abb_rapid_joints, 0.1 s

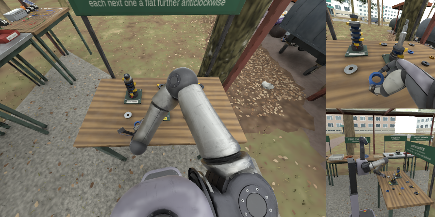R joints 107 -5 46 122 42 85 25, 408 77 59, 48 45 -75, 68 -73 -1, 23, tips 12 15 104, 12 63 105, 5 37 58, -8 34 52. Torso joints 818. Base. Head -11 57. Camera 120 -13 628, 54 -11 -84, -19 -98 0
MoveAbsJ [107.0,-5.3,45.7,122.5,42.4,84.9,25.0], vmax, fine, tool0;
g_MoveTo 22.8;
Set_thumb [12.5,14.5,104.4];
Set_index [12.2,63.2,105.1];
Set_middle [5.4,36.8,57.5];
Set_ring [-8.3,34.1,51.6];
Set_torso [818.3];
Set_base [0.0,0.0,0.0];
Set_head [-11.0,56.6];

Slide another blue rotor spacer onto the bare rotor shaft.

MoveAbsJ [118.5,4.3,50.0,129.9,46.8,80.5,17.7], vmax, fine, tool0;
g_MoveTo 7.8;
Set_thumb [13.0,19.3,103.8];
Set_index [12.7,58.6,104.4];
Set_middle [5.4,36.7,57.1];
Set_ring [-8.3,34.7,50.9];
Set_base [-0.1,0.2,0.0];
Set_head [-11.1,56.5];
